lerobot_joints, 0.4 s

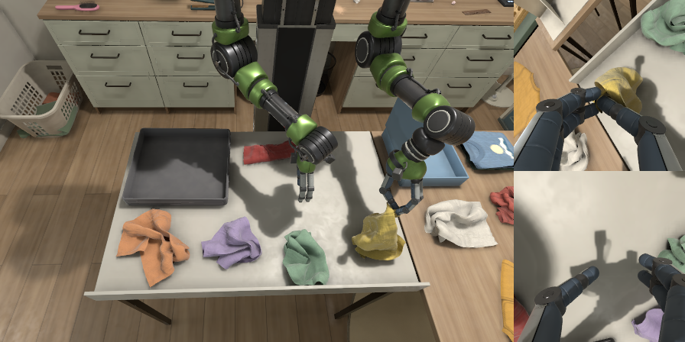R joints -39 0 84 17 -108 38, 348 9 63, 19 0 -98, 98 5 19, 49, tips 0 -9 146, 12 57 147, -12 57 147. L joints 9 -7 110 27 -101 31, 504 224 196, 60 0 -80, -59 -68 -44, 0, tips 0 6 143, 12 -6 145, -12 -6 145. Torso joints 801. Base. Camera 828 -177 868, -55 5 -83, 4 100 3
{"right_j1.pos": -38.5, "right_j2.pos": -0.1, "right_j3.pos": 84.3, "right_j4.pos": 16.9, "right_j5.pos": -107.8, "right_j6.pos": 37.8, "right_grip.pos": 39, "right_thumb_x.pos": 0.0, "right_thumb_y.pos": -9.0, "right_thumb_z.pos": 145.7, "right_index_x.pos": 11.5, "right_index_y.pos": 57.4, "right_index_z.pos": 146.7, "right_middle_x.pos": -11.5, "right_middle_y.pos": 57.3, "right_middle_z.pos": 146.9, "left_j1.pos": 8.6, "left_j2.pos": -7.1, "left_j3.pos": 110.2, "left_j4.pos": 26.7, "left_j5.pos": -100.7, "left_j6.pos": 30.9, "left_grip.pos": 0, "left_thumb_x.pos": 0.0, "left_thumb_y.pos": 6.3, "left_thumb_z.pos": 142.5, "left_index_x.pos": 11.5, "left_index_y.pos": -6.1, "left_index_z.pos": 144.5, "left_middle_x.pos": -11.5, "left_middle_y.pos": -6.2, "left_middle_z.pos": 144.6, "t1.pos": 800.5, "forward.pos": 0.0, "left.pos": 0.0, "turn_left.pos": 0.0}

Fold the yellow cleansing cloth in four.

{"right_j1.pos": -38.5, "right_j2.pos": 0.0, "right_j3.pos": 84.3, "right_j4.pos": 16.9, "right_j5.pos": -107.8, "right_j6.pos": 37.8, "right_grip.pos": 39, "right_thumb_x.pos": 0.0, "right_thumb_y.pos": -8.8, "right_thumb_z.pos": 145.7, "right_index_x.pos": 11.5, "right_index_y.pos": 57.1, "right_index_z.pos": 146.9, "right_middle_x.pos": -11.5, "right_middle_y.pos": 57.7, "right_middle_z.pos": 146.8, "left_j1.pos": 5.9, "left_j2.pos": -16.4, "left_j3.pos": 127.1, "left_j4.pos": 21.6, "left_j5.pos": -97.2, "left_j6.pos": 22.5, "left_grip.pos": 0, "left_thumb_x.pos": 0.0, "left_thumb_y.pos": -1.2, "left_thumb_z.pos": 139.1, "left_index_x.pos": 11.5, "left_index_y.pos": -0.4, "left_index_z.pos": 142.1, "left_middle_x.pos": -11.5, "left_middle_y.pos": 0.6, "left_middle_z.pos": 141.6, "t1.pos": 800.5, "forward.pos": -0.2, "left.pos": 0.0, "turn_left.pos": 0.0}
